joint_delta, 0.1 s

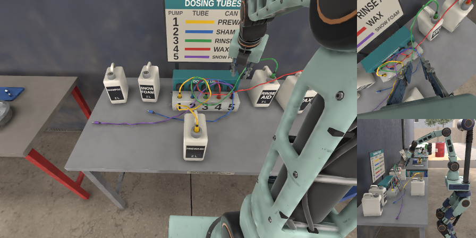R joints -6 9 -12 106 -11 39 27, 570 -85 1081, 43 -19 -88, -42 -91 -1, 30. Torso joints 317. Base. Camera -2 137 1450, 66 2 -75, 3 -100 0

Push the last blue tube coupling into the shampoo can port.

R454542510421496618621500
